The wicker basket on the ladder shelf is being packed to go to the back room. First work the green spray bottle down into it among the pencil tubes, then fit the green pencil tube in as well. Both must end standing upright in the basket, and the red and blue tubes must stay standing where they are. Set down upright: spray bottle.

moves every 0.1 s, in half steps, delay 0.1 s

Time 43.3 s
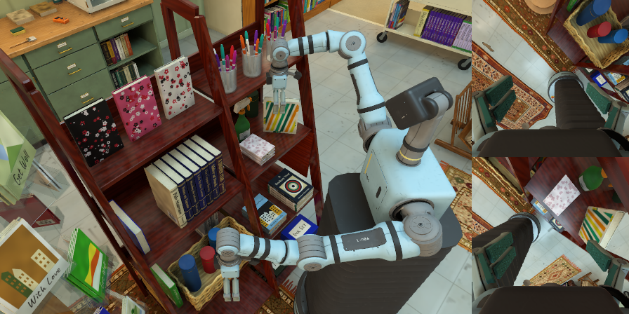C546 R532706523500600500498500600120e591643517 L485757365500600500499500600120e542718365

hold
R500502500 L500502500
R500510500e500510500 L500510500e500510500
R500520500e500520500 L500520500e500522500
R501530498e501532498 L500530500e500532500
R500536500e501540498 L500536500e500538500
R500546500e500546500 L500546500e500548500
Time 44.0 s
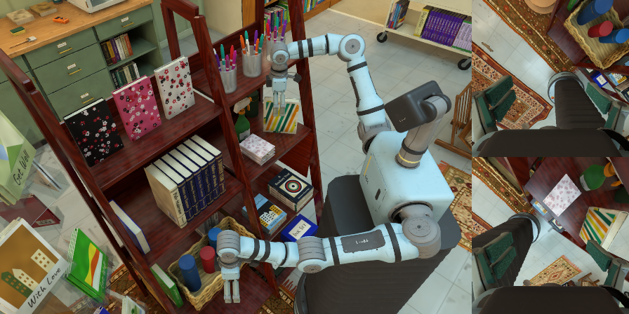C546 R532710523500600500499500600120e591646517 L485761365500600500499500600120e542722365

R500552500e501548503 L500552500e502550501
R501556498e500548504 L500554500e502550501
R501548498e501546503 L500548500e500546500
R502542501e500544500 L500544500e500546500
R500540500e500544500 L500542500e500544500
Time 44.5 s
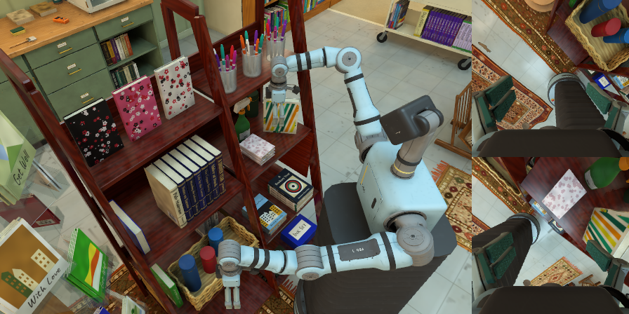C546 R531723523500600500499500600120e591659518 L485775365500600500499500600120e542734365

R500542500e500544500 L500542500e500544500
R500544500e500544500 L500544500e500546500
R500546500e500546500 L501546498e500546500
R501542498e500544500 L500542500e500544500
R501542498e500544500 L500542500e500544500
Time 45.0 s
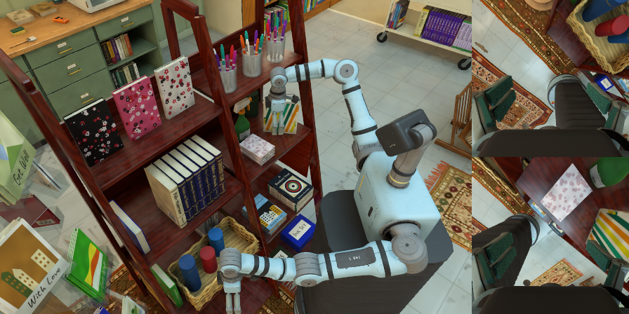C546 R531735523500600500498500600120e591670517 L485786365500600500499500600120e542746365

R500542500e500544500 L500542500e500544500
R502544501e500544500 L501544498e500544500
R502544501e502544501 L500544500e500544500
R500542500e500542500 L500542500e500544500
R500542500e500544500 L502542501e500544500
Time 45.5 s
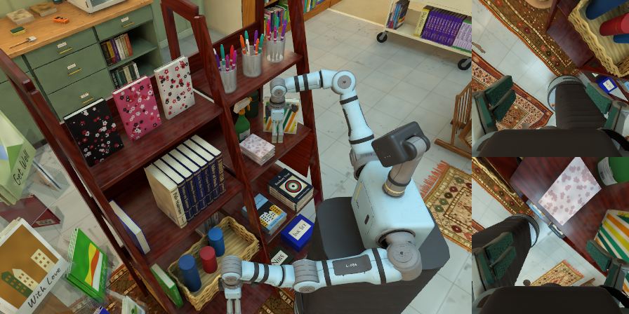C546 R532746523500600500498500600120e591682518 L485798365500600500499500600120e542757365

R501542498e500542500 L500542500e500544500
R501544498e500544500 L500544500e500544500
R500544500e500544500 L500544500e500544500
R500544500e500544500 L500542500e500544500
R500542500e500544500 L500542500e500544500
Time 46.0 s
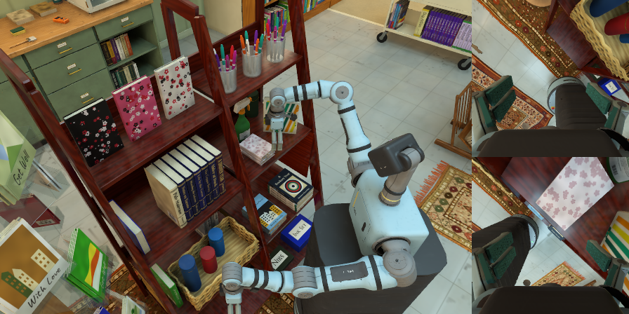C546 R532758523500600500498500600120e591693517 L485809365500600500499500600120e542769365

R500538500e501544498 L501540498e500544500
R500530500e500538496 L501530498e498538499
R501520498e499528497 L500520500e498526499
R501510498 L500510500
hold
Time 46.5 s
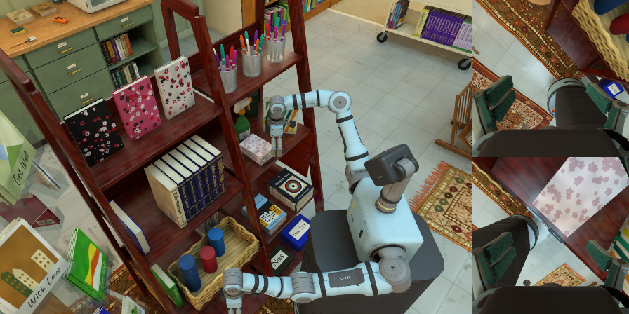C546 R532766523500600500498500600120e591703517 L485818365500600500499500600120e542779365

hold
hold
hold
R502486513501500514480
R502468527502502532500
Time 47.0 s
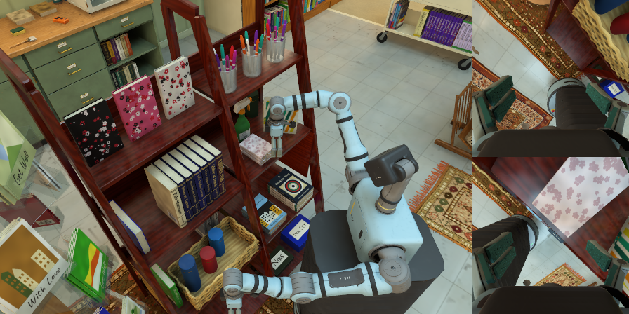C546 R532767523500600500498500600120e591703517 L485818365500600500499500600120e542779365

R507450539501502548500
R506438548502502558500
R504430551503502565500
R501428552504502566500
R489424552504504566500
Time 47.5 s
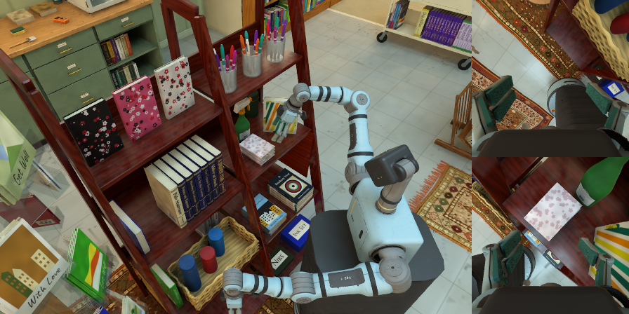C546 R533751534452588501500499600100e615716532 L485818365500600500499500600120e542779365

R475426553505508561500
R460434558504508554500
R450442563501504548500 L500502500
R446454565499500539500
R444464564500498535500e450548505
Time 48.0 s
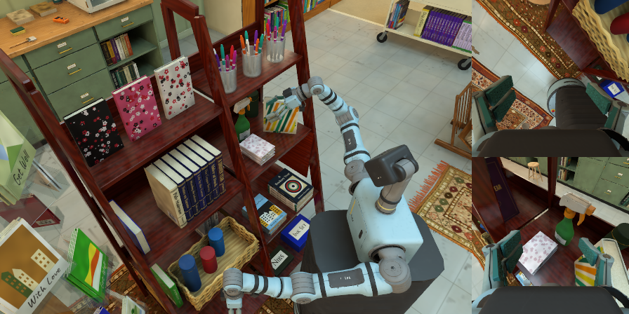C546 R524734549416554503504499600100e614746545 L485818365500600500499500600120e542779365

R450488551502500524500e454540502
R456508537501500514500e472524499
R473512521e493508500
hold
hold
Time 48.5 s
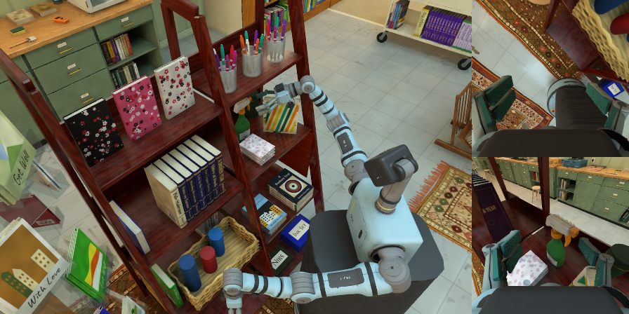C546 R514733559409541501501501600100e605754545 L485818365500600500499500600120e542779365

hold
R490498513502510504503e487510499
R479494527500516507503e460526497
R467490538501522510500e435536491
R458492542502526513500e428532487
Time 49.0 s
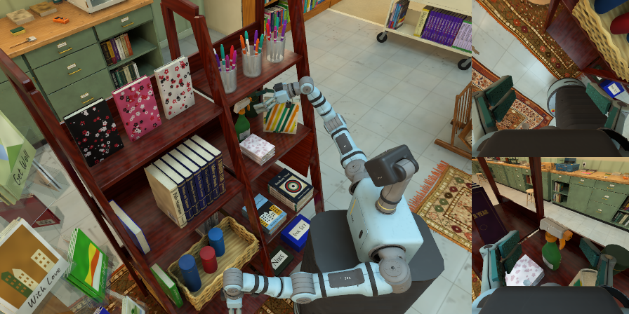C546 R512732562408538508509500600103e602756545 L485818365500600500499500600120e542779365

R447504538502520508500e425530480
R444518527e429522478
R454526507499496497500
R472530488500486493500
R482526480500482493500
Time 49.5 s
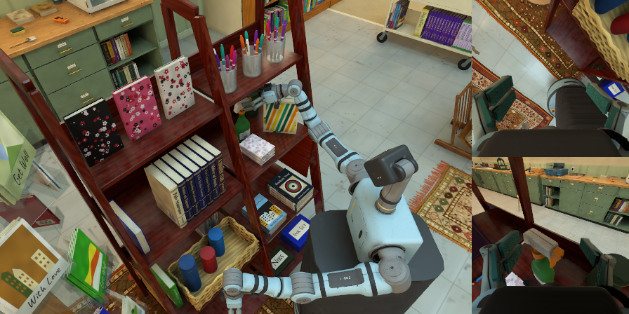C546 R500735569408535514515501599103e584763540 L485819365500600500499500600120e542779365

R485524479500482493500
R479518485500486493500
R475514487500490496500
R481508493
hold
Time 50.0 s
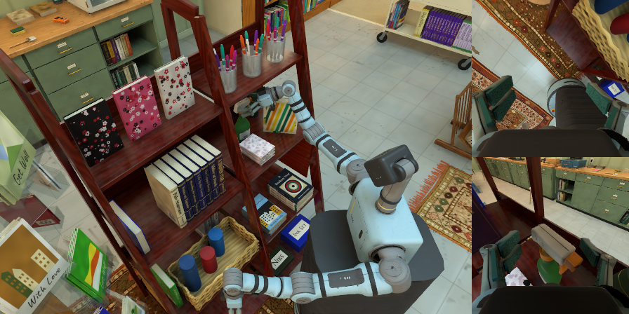C546 R495741564408540502502500600103e578762537 L485818365500600500499500600120e542779365

hold
R503498499500500500460
R501498498500500500460
R500498500500500500460
R500500500500500500460
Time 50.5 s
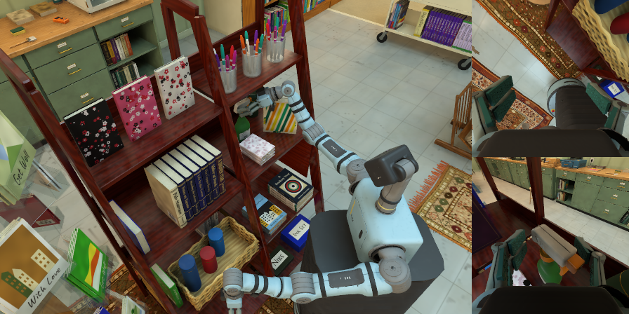C546 R494740564408540502502500600077e577762537 L485818365500600500499500600120e542779365

R500500500500500500467
hold
hold
hold
R501518498499508495506
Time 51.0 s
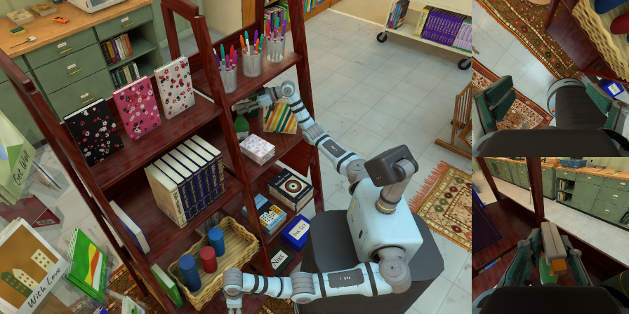C546 R494740564408540502502500600036e577762537 L485818365500600500499500600120e542779365

R498534496499514490500
R496540495499514490500
R498536496498512492500
R499522497
R501506498499502497500
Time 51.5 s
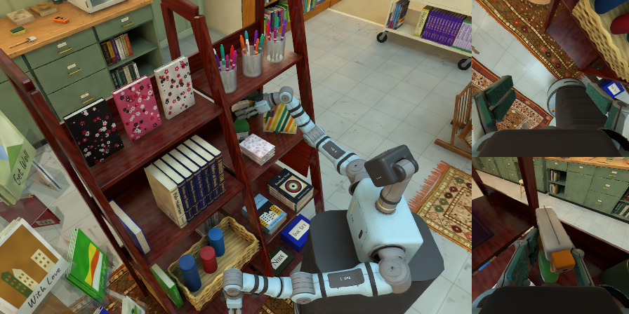C546 R494748563412546511513500599042e579767537 L485818365500600500499500600120e542779365

R502500501501500498500
R500500500501500498473
R500500500
hold
hold
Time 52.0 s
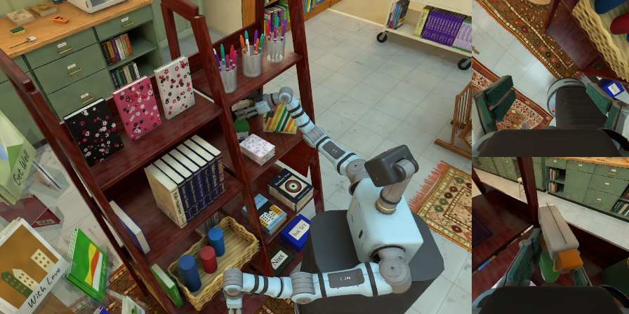C546 R494748563413547512513500599032e578767537 L485818365500600500499500600120e542779365

R502498501
R503490499
R505478499
R514468497
R519468495
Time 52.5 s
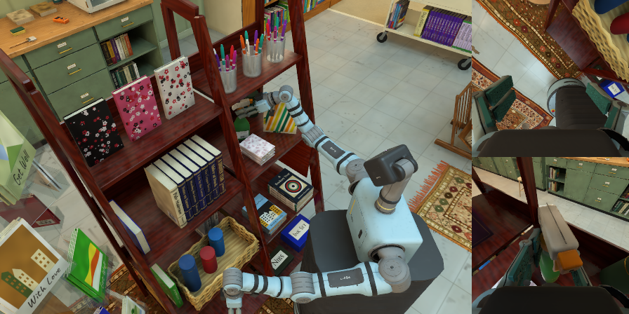C546 R494746564413548511513500599031e577766537 L485819365500600500499500600120e542779365

R516476496
hold
hold
hold
hold
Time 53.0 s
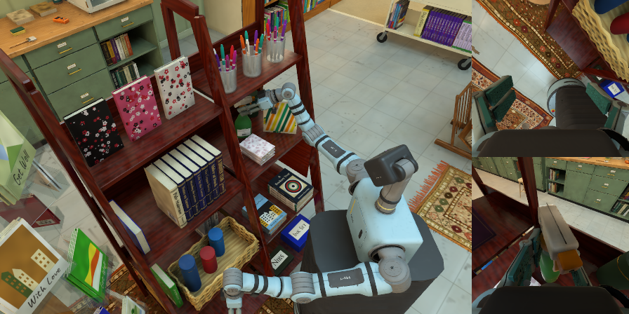C546 R496743563413547512513500599031e577764537 L485818365500600500499500600120e542779365

hold
R505494496
R505494496
hold
hold
R499464486500498512500
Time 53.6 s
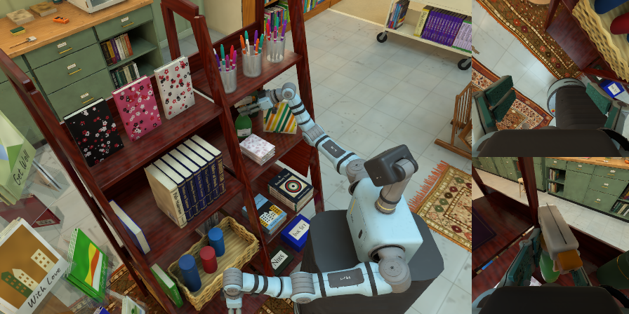C546 R497743563413547512513500599031e577764537 L485819365500600500499500600120e542779365

R498434468502494520500
R510426441503490518500
R523434416502486515500
R537454398500482507500
R544474393501476498500
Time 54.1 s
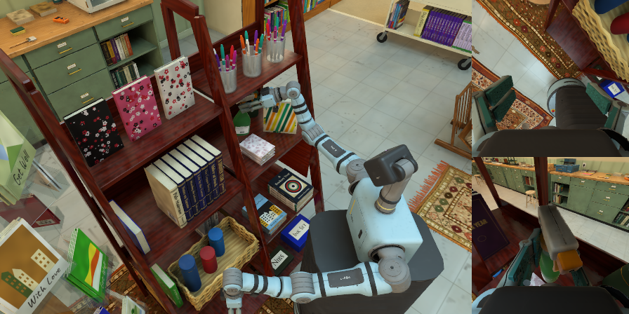C546 R498730552407537507508500600031e577763537 L485819365500600500499500600120e542779365

R548488391501474494500
R548496391501472491500
R544500389502470489500
R540502389502466489500
R531506383502464489500
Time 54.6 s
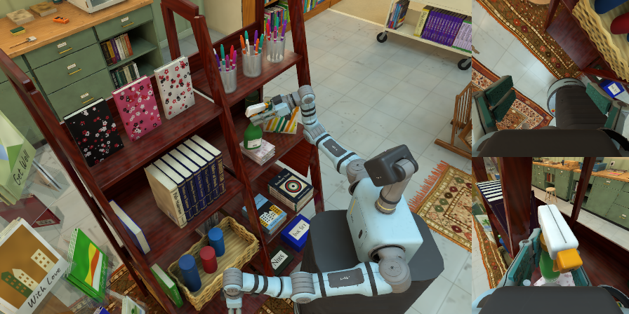C546 R510727525410541488487500599031e577762537 L485818365500600500499500600120e542779365

R523512383502462492500
R508522383503464495500
R493530385502466497500
R477536392499468497500
R467540398498470499500
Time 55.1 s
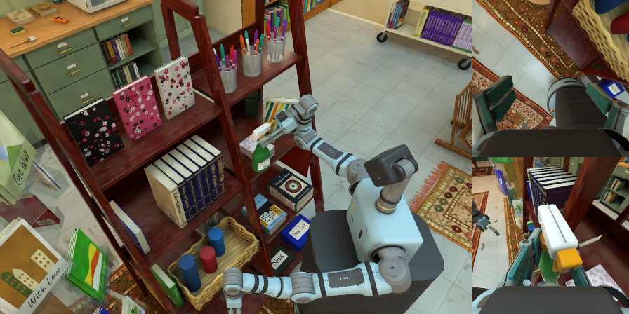C546 R514732495419547464459499591031e565764529 L485818365500600500499500600120e542779365

R457544401499474502500
R453542404498476503500
R453538401496478502500
R457534398497480501500
R460530396497480501500
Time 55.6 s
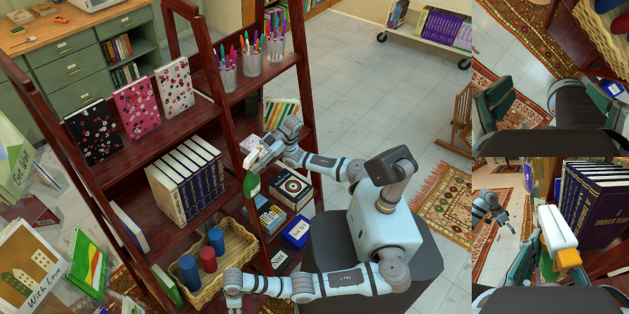C546 R502743469429545446439499579031e551776510 L485819365500600500499500600120e542779366

R462530393498482499500
R462534397498486499500
R460542401498490499500
R455554412
R451566423498500499500
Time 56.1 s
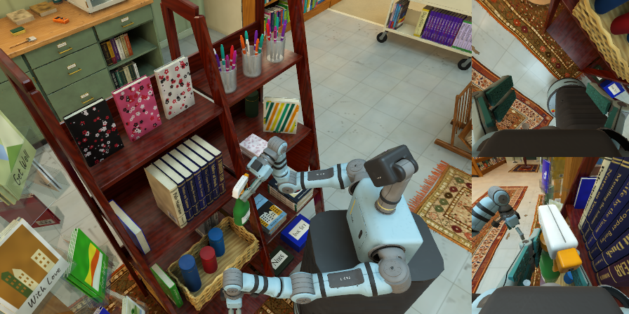C546 R491753443437545437429499570031e544785481 L485819365500600500499500600120e542779366

R448578440498508499500
R445588452499514497500
R446592465501516498500
R447598472501518498500
R449598480498520499500
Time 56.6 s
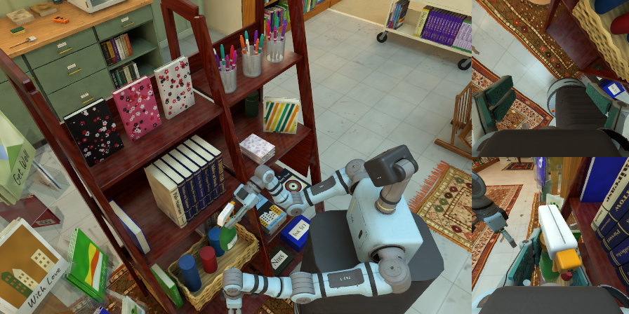C546 R476774427433546441434499575031e550796461 L485819365500600500499500600120e542779366

R450600486498520499500
R453600488500520500500
R454604491500520500500
R462596493500518500500
R470588496500514500500
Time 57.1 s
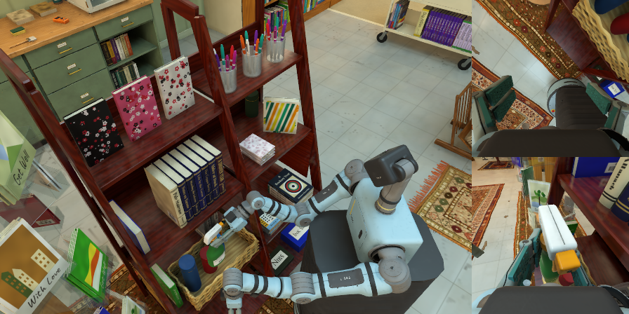C546 R462800423425546453447500585031e557804454 L485819365500600500499500600120e542779366

R479574496501510498500
R488556497501508498500
R497532501
hold
hold
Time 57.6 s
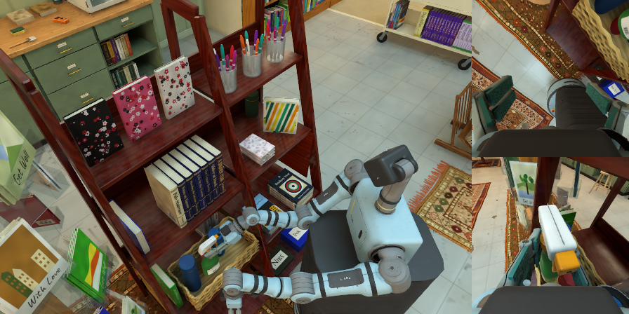C546 R456817422421546460455499589031e559806453 L485819365500600500499500600120e542779365

hold
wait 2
R500498500
hold
hold
R502496501
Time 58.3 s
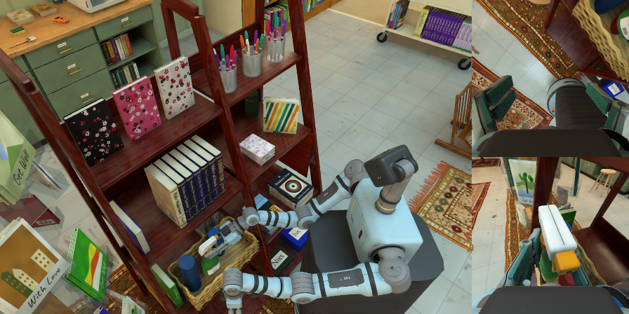C546 R456818422421547460455499589031e559806453 L485819365500600500499500600120e542779365

hold
R502496501499500502500
R497508498
R485528493
R481550493
R484566495500502500500
R495574501
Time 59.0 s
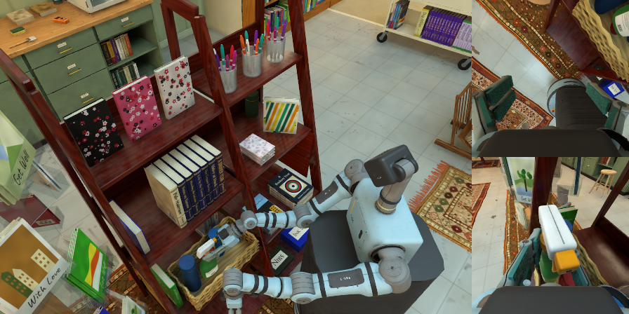C546 R453824421421546460455500589031e558805454 L485819365500600500499500600120e542779365

R506572506499502497500
R511564509
R512558507
R510552506
R509544505
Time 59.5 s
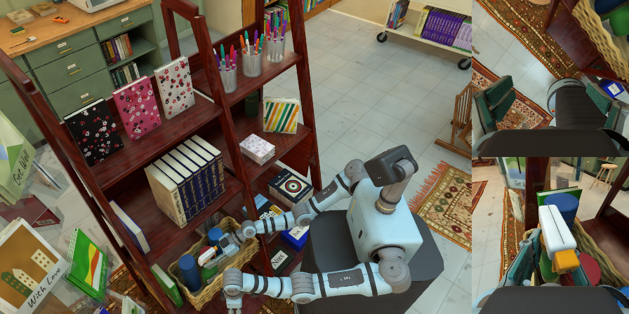C546 R453842422420546461456500590031e557805456 L485819365500600500499500600120e542779365

R505536503
R503528502
R501520503
hold
R501502503
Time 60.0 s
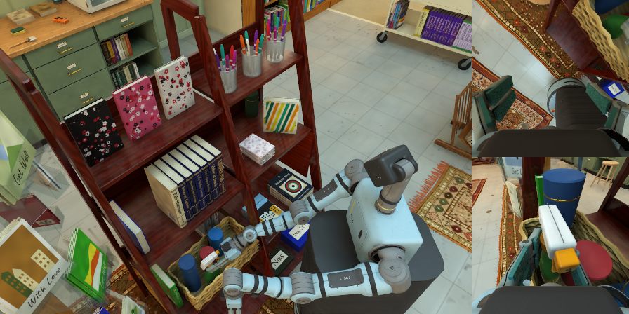C546 R454851422420546460456500590031e555803457 L485819365500600500499500600120e542779365

hold
R502502501503502499500
hold
R500502500
hold
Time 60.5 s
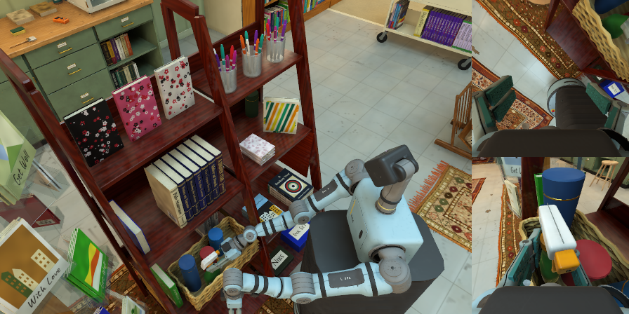C546 R455851422420546461456500590031e555803457 L485818365500600500499500600120e542779365

hold
R500502500500500500500
hold
hold
hold
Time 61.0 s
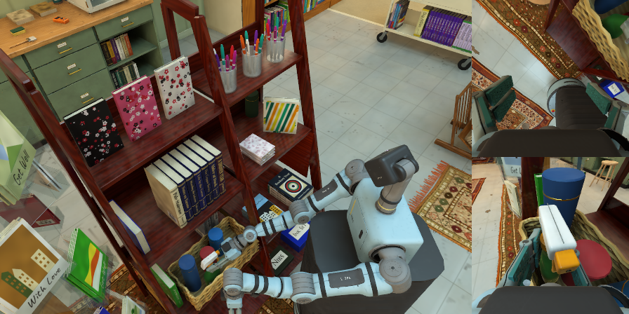C546 R454851422420546461456500590031e555803457 L485818365500600500499500600120e542779365

R499504502500500500520
hold
hold
hold
R511494502500498500500
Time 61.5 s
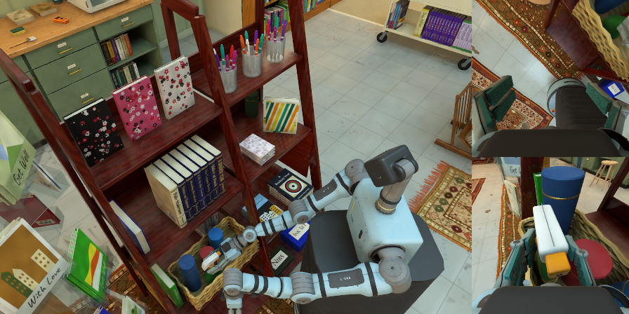C546 R454852423420546461456500590051e555802457 L485819365500600500499500600120e542779365

R529486511
R548476525501498498500
R568468539502496497500
R578460548502494497500
R584456551502492497500
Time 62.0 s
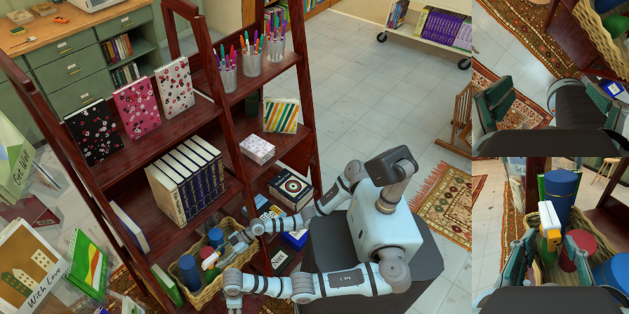C546 R466846429423549460454500589051e568816458 L485819365501600500499500600120e542779365

R582454555501490494500
R580450556501490494500
R578448557504490493500
R577444559504492493500
R572440558502492492500
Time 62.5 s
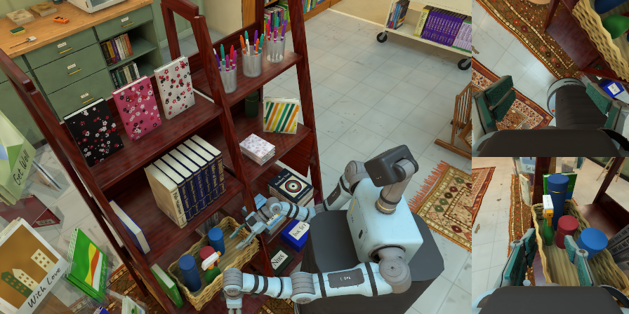C546 R488833444428554457448499585051e583826468 L485819365500600500499500600120e542779365

R569436556504494490500
R564428556505498491500
R561422554505502491500
R553418551504504490500
R546414551504508490500
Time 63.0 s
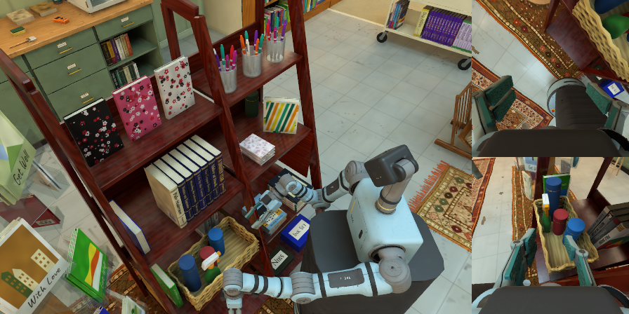C546 R505815459432560459448499585051e585825489 L485819365500600500499500600120e542779365

R540410553502512492500
R534406556503518495500
R526408558502522497500
R519408565500526496500
R512412573498530499500
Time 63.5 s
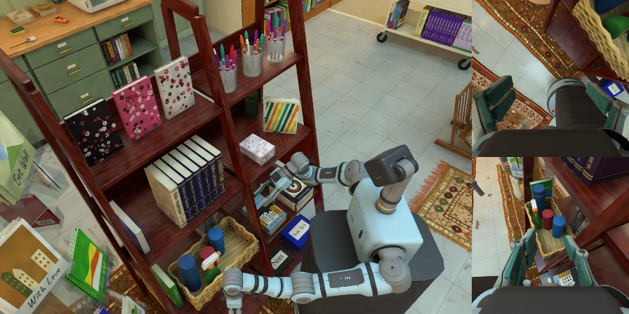C546 R514791473429564471462500592051e575808512 L485819365500600500499500600120e542779365

R504416582499532502500
R498424588500534504500
R490432593500538507500
R485442597499540509500
R482448599500540512500
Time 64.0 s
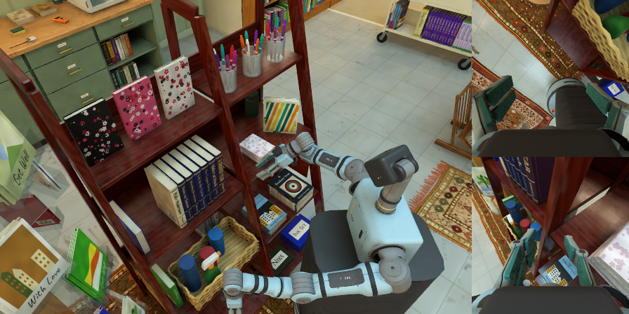C546 R514772495422562493491500600051e574786529 L485818365500600500499500600120e542779365

R481452601502540513500
R478458597503540514500
R475464595504540512500
R472468595504540512500
R471470593504540512500
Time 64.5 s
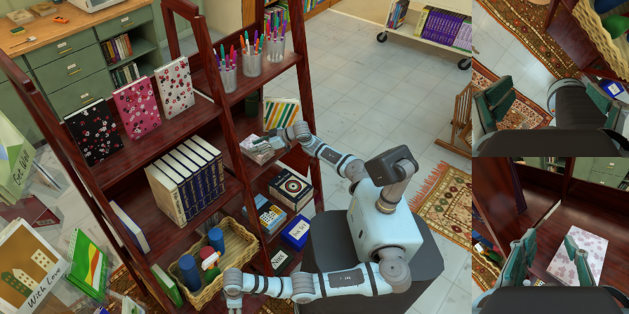C546 R508761520419555520524500597051e577779534 L485818365500600500499500600120e542779365

R469472593506542513500
R468474591509542512540
R466478590509542512540
R464480586509542512540
R463480583510542511533
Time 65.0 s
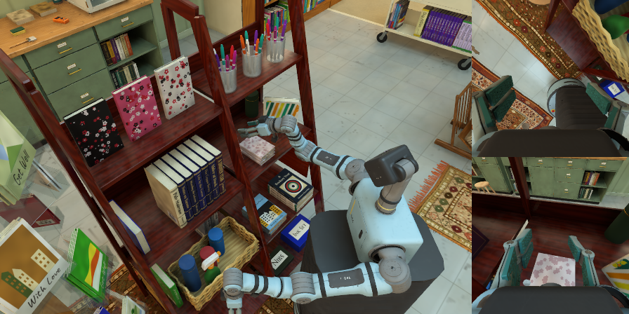C546 R499755544426547549555501583074e569780528 L485818365500600500499500600120e542779365

R463478580511542509500
R464478579511540509500
R464480579513540510500
R468480579513540510500
R474480580514542508500
